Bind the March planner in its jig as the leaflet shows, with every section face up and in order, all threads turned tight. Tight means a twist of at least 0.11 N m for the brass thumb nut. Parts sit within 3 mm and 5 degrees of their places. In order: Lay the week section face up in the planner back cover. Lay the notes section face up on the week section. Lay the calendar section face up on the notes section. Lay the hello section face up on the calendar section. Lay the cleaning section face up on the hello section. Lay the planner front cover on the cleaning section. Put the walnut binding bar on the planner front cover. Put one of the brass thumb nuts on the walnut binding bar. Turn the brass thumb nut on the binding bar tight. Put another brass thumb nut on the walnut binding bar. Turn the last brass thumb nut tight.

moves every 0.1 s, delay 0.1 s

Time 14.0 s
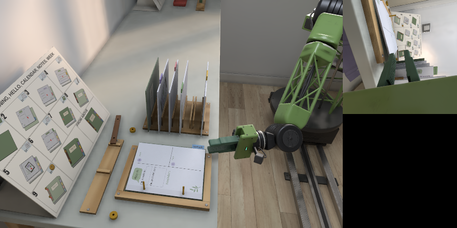C540 R529646395402499480504401484022e639574483

R518462534516489509500
R518458538518488510500
R516456542520486512500
R514458544521485513500
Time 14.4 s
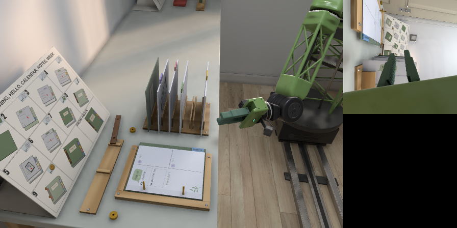C540 R536631408407493464521409465022e638552490

R509460547521484513500
R505463548520483513500
R500469549520483513500
R494474549520482513500
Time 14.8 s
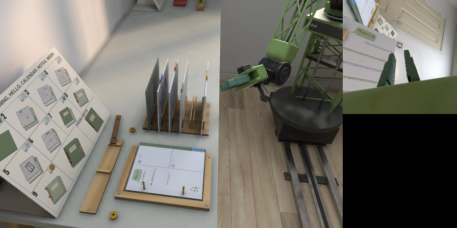C540 R540615428420490441547429448022e633527509

R486479550519481513500
R478486551518481513500
R473493550518481512500
R469499547517481512500
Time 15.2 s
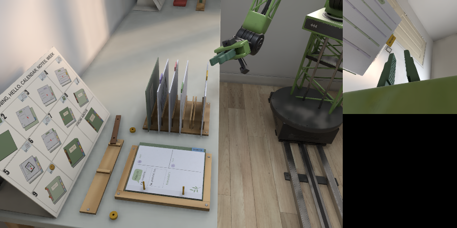C540 R534608448440496420572455448022e621512533

R466503544516480511500
R465510538516480511500
R466514534516481511500
R467522525516481511500
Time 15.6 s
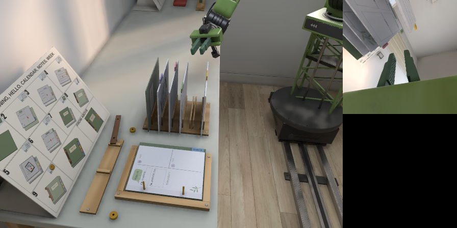C540 R520610465464508407590479463022e606512555

R468527516516482511500
R475528506513485509500
R484521500509490506500
R492512498505495503500
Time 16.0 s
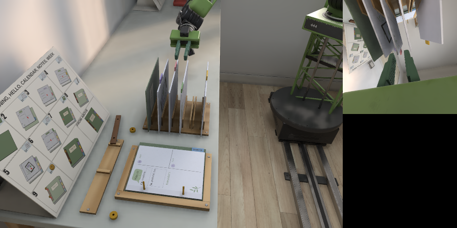C540 R508620471484524404599498483022e594523564

hold
hold
hold
hold
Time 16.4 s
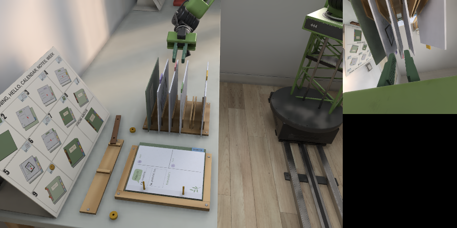C540 R507622470486526404599500486022e592526564

hold
R500500499
hold
R500500499
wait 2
R498502491
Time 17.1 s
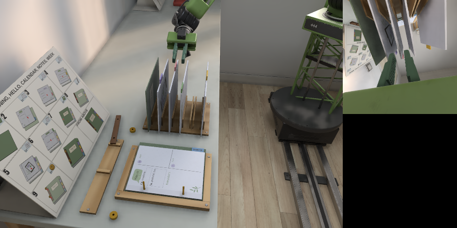C540 R507622470486526405599500486022e593526564

R497505481
R497507476
R497505480499500500478
R498503488
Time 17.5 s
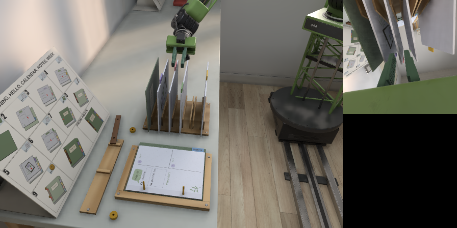C540 R506624463486526405599500486022e592529560

R499502495500500500500
hold
hold
hold
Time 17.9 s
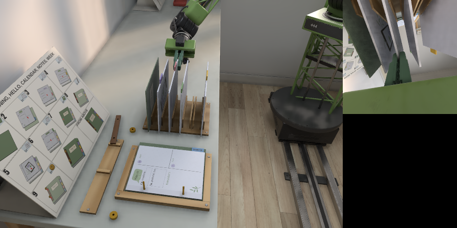C540 R506625460486526404599500486004e592531558

hold
R500488498
R500474495
R499456491
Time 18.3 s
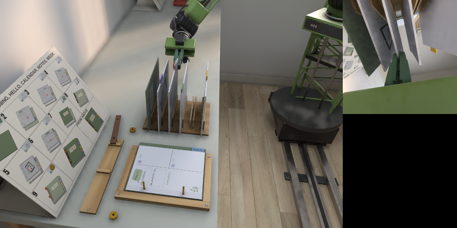C540 R505622460486526404599500486003e593531558

R498446487
R498438483498502500500
R499435479496505500500
R500437471493510499500
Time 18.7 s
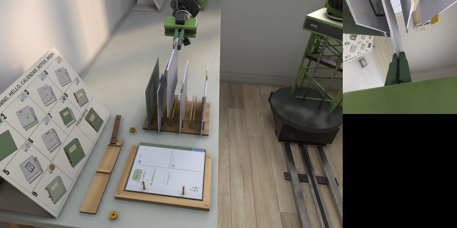C540 R505598454484525404599499484003e599520558

R502442464490514498500
R503457464489517498500
R503471468488518498500
R503480471488518498500
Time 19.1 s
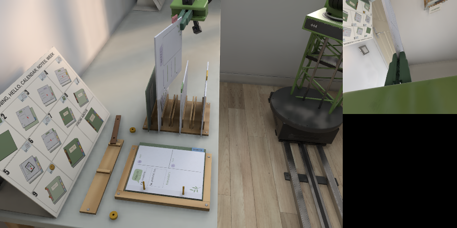C540 R506577439465513407593494464003e610509552

R503487473489517498500
R504492475489517498500
R504496476489517498500
R504501476488516497500
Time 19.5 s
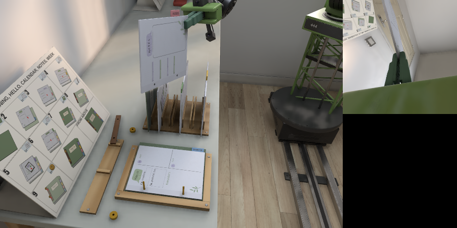C540 R507571428444500417582483445003e619508541

R504506477487516495500
R504513477486517494500
R506521475483517493500
R506530474480517491500
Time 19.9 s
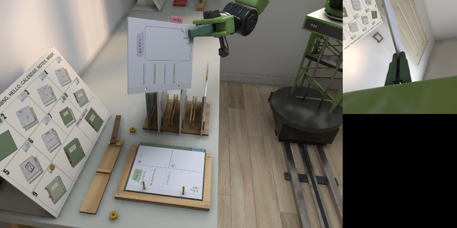C540 R509573418426491434565465432003e625513528

R506540474478516489500
R507545476476515488500
R506551477476513488500
R506555478475512487500
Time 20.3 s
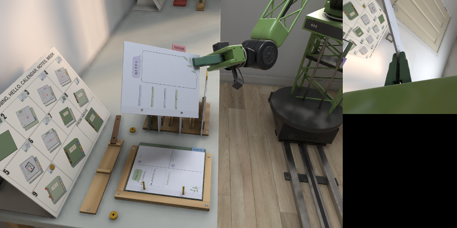C540 R511590407411487456541434437003e629530509

R506558480475511487500
R507561480475510487500
R506563480475509487500
R506564480475509488500
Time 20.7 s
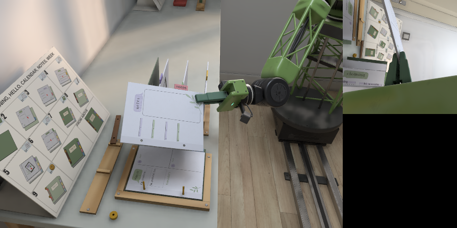C540 R514614399404492474518410461003e633553494

R506564481477509489500
R506561483480508490500
R504547489486505493500
R503531494492502496500
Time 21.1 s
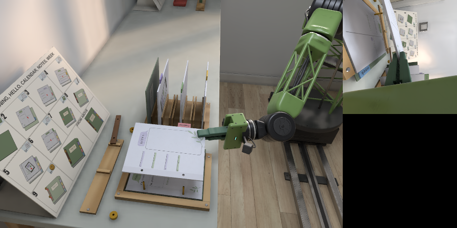C540 R516639391401502487499400491003e636580484

R501513498
R500505499499500500500
R500500500
hold
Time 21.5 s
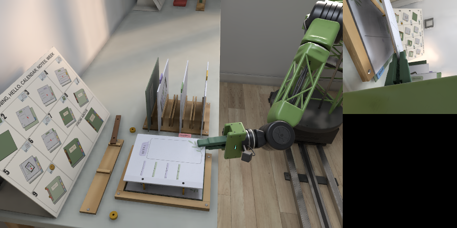C540 R516645390401504488497400495003e636588482

hold
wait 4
R500503500
R500507500
R500509500
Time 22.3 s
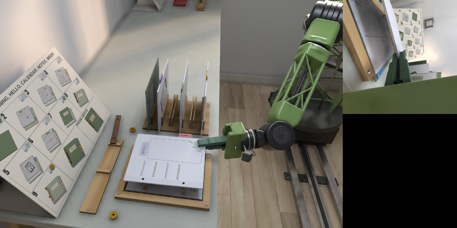C540 R517645390401504488497400495003e636588482

R500508500
R500510500
R500512500
R500512500
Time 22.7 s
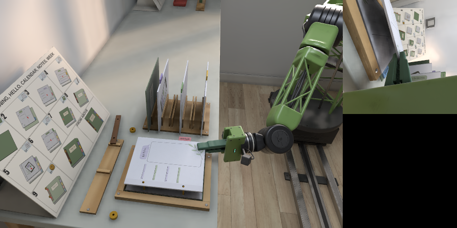C540 R517649390401504488497400495003e636591482

R500509500
R500505500
hold
hold
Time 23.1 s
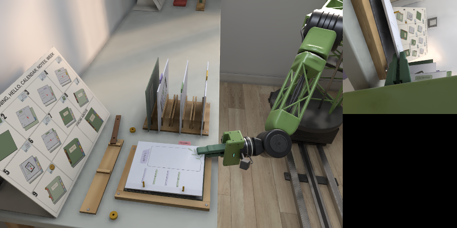C540 R517653390401504488497400495003e636595481

R500500500500500500510
R500500500500500500506
hold
hold
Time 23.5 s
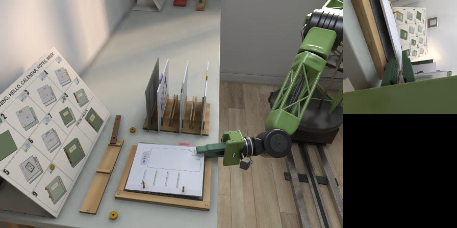C540 R517653390401504488497400495012e636595481

R502500499
R510500498
R520499498501499501510
R525490503505496503500
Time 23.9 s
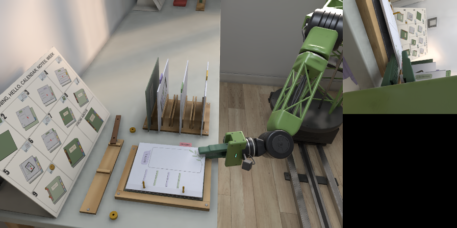C540 R519654389401504488497400495013e637594481

R525482510509492506500
R522474517514487509500
R518472521517484511500
R515470526518483512500
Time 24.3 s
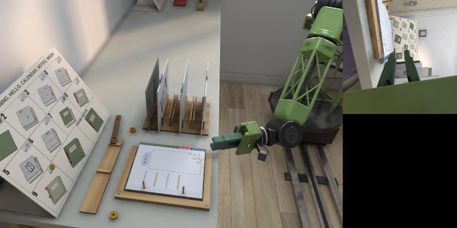C540 R530646394404496473509403480022e639575483

R514472528519483512500
R514474532519482512500
R514476536519482513500
R514480540518482513500
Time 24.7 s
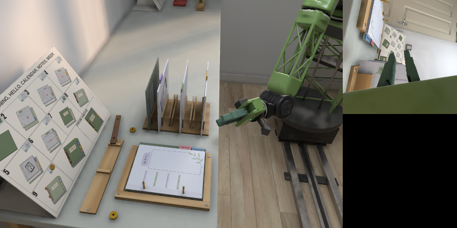C540 R536634407415491448534415460022e634551494

R514483543518482513500
R513486549518482514500
R513489553518482514500
R512493557518481514500
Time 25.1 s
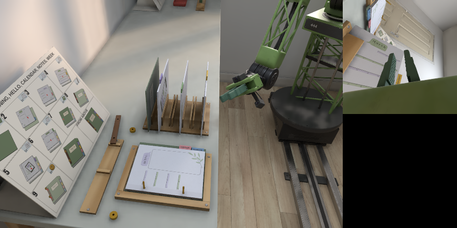C540 R543627426433492426560436452022e626533511

R511494559518481515500
R507496558517481515500
R503497554517481515500
R495497547518481514500
